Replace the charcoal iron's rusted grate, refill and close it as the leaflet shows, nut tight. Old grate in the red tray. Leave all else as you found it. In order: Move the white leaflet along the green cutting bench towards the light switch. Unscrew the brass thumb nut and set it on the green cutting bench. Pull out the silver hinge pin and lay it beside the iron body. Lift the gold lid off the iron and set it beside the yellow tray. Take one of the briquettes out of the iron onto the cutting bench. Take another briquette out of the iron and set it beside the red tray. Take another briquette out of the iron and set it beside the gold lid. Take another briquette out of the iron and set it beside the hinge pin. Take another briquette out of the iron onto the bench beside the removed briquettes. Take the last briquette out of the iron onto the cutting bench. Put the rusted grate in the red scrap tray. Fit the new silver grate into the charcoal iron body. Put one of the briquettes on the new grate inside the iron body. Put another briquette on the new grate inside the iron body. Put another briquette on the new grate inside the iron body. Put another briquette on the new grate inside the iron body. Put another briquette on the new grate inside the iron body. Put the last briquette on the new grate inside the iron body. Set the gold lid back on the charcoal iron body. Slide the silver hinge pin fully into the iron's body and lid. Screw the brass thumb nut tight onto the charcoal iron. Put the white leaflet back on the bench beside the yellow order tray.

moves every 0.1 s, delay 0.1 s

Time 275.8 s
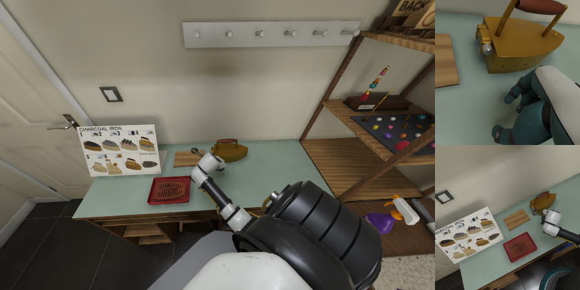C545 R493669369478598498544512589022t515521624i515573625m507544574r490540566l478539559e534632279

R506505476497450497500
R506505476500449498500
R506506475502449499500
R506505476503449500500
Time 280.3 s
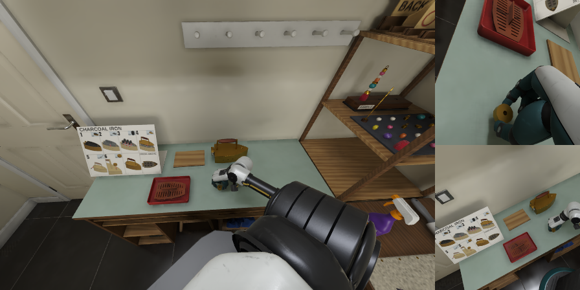C545 R504675352504600498403504525011t515528624i516564625m507544567r490540559l479539554e578612292

R521483536505497492500t502514496i502487496m500500497l500501498
R521482534504498492500
R522481534503499492500m500501498r499501499l500501499
R523481533501501492500
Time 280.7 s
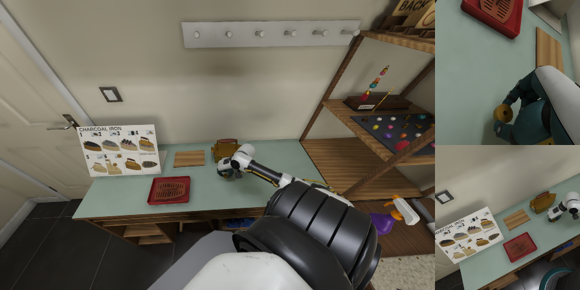C545 R512669366514599504403513522011t515528624i516564625m507544564r491541557l479540552e580605302

R526482532500502492500
R528484531498503493500t502513496r500502499
R530486530496504495500
R532488529494506496500
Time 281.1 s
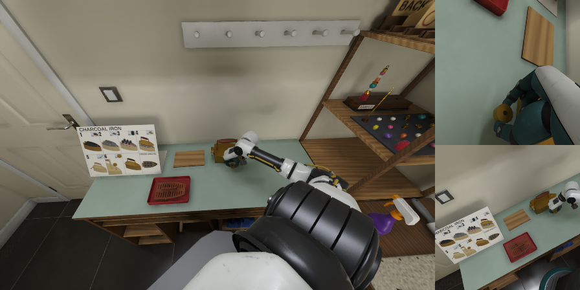C545 R523663378523597502406522524011t516528624i516564625m507545563r490543556l478541551e580598310

R533489529494507498500
R533490529495507499500t502515496i502486495l500501500
R531490531497507501500
R528489533499507503500
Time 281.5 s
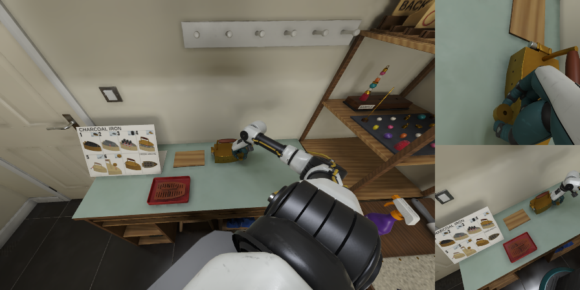C545 R535660389525596493409526531011t516528624i516564625m507545563r490543556l478542551e578593317

R524489536501507506500t502518495i502484495
R519490537503508508500t501519494i502482494
R508496538504509512500t502519494
R496502535504510514500
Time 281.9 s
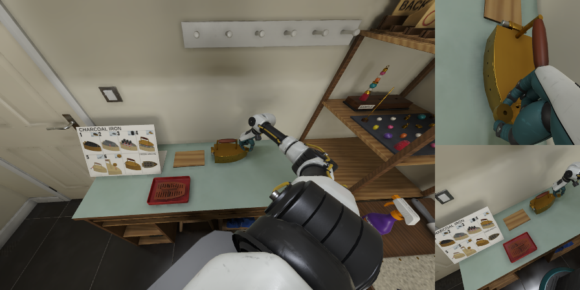C545 R544657404516598492410518540011t515529624i515564625m507545563r490543556l478542551e571592323

R484508525503509514500t502517495i503483495
R480509514502507511500
R485506505t502516495i503484495
Ri502485495
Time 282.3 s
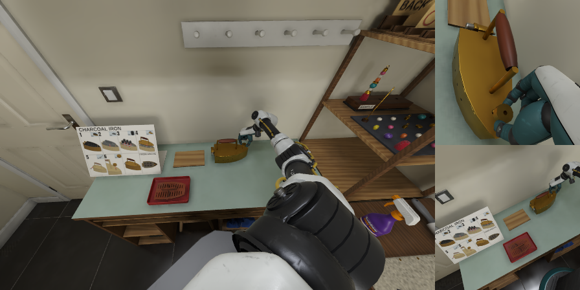C545 R539660413498600494413502550011t516529624i516564625m507545563r490543556l478542551e561594328

Rt502514496i502486495
R500497497500500500500
Ri502487496
R500498497500500501500t501515496i502485496
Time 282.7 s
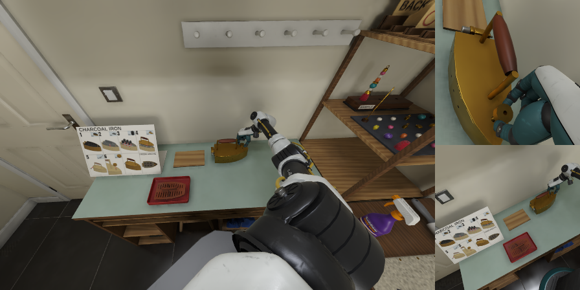C545 R538660413498600494414501550011t516529624i516564625m507545563r490543556l478542551e560594328

R501501497501500502500t501516495i502484495
R501502496501500502500
R501503496t501515496
R500501497i502485495
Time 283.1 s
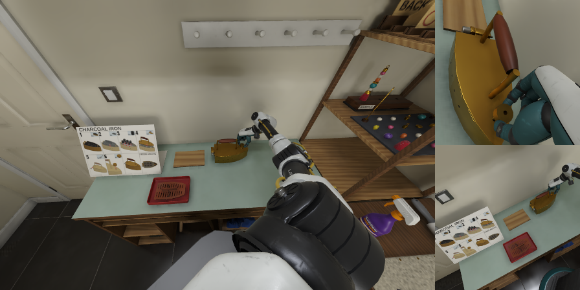C545 R538662413496600495413499550011t515529624i515564625m507545563r490543556l478542551e561594328

R499500498t501514496i502486495
Ri502486496
hold
Rt502515496
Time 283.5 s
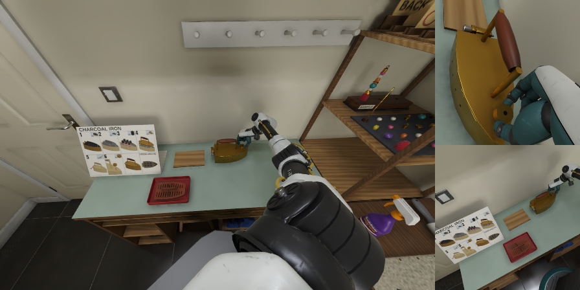C545 R538662413496600495413499550011t515529624i515564625m507545563r490543556l478542551e560595328

hold
hold
R500497497t501513497
R500496496t501512497i502487496
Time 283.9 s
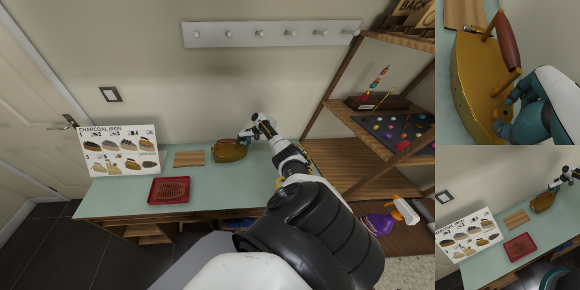C545 R538662413496600495413499550011t515529624i515565625m507545563r490543556l478542551e561595328

R500496496
Rt501512497i502488497
Rt501511497
Ri502489497
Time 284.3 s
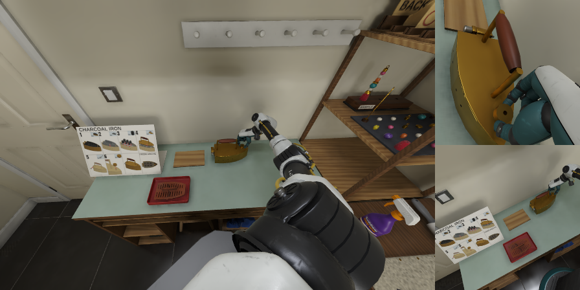C545 R538662412496600495413499550011t515529624i515565625m507545563r490543556l478542551e562595327

Rt501510498
Rt501509498i501490497
hold
R500499497
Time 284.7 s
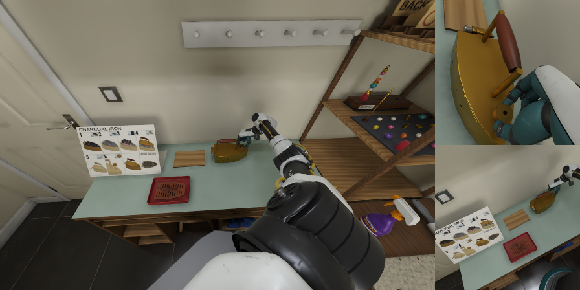C545 R538662412496600495413499550012t515529624i515565625m507545563r490543556l478542551e562595327

R500501497
R499503497
R499504498
R500503498
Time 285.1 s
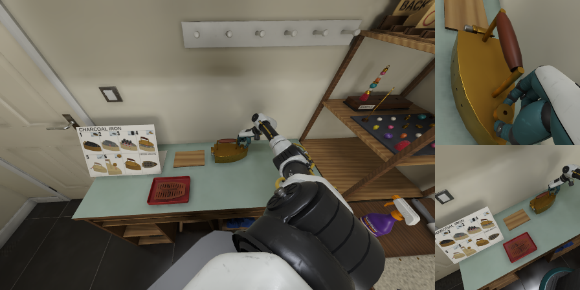C545 R538663412495600495414499550012t515529624i515565625m507545563r490543556l478542551e561595327

hold
hold
Ri502488497
hold
R500497497499505500500
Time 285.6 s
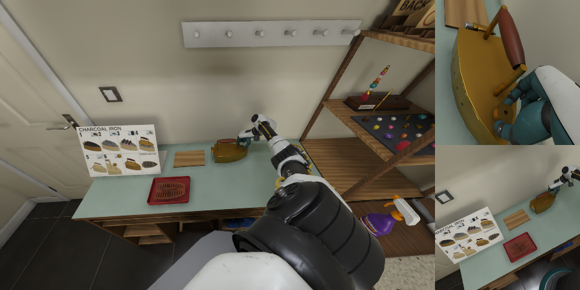C545 R538664412496600495413499550011t515529624i515565625m507545563r490543556l478542551e560595328

R501497498498517500500
R501497498498529501500
R501496497498536501500
R501497497498537502500i501489497
